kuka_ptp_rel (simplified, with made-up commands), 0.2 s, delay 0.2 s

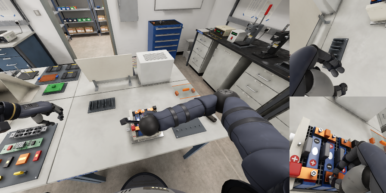R joints 72 22 -102 125 32 -101 114, 406 -32 134, 0 -1 -100, 99 -17 0, 0, tips 15 36 124, 16 56 125, 6 45 63, -10 42 56, -22 41 51. L joints 110 104 -112 121 97 -56 -21, 392 400 243, -1 0 -100, -82 57 0, 19, tips 15 -30 124, 24 -64 125, 7 -64 125, -10 -40 66, -22 -39 60. Torso joints 865. Base. Camera 129 -4 675, 67 -4 -74, -5 -100 0

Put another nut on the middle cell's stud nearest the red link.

R: PTP_REL {A1 -0.87, A2 0.31, A3 0.29, A4 0.08, A5 -0.68, A6 -0.07, A7 1.53}
L: PTP_REL {A1 0.00, A2 -0.02, A3 0.02, A4 0.05, A5 -0.05, A6 -0.01, A7 0.09}
L: GRIP(19.2)
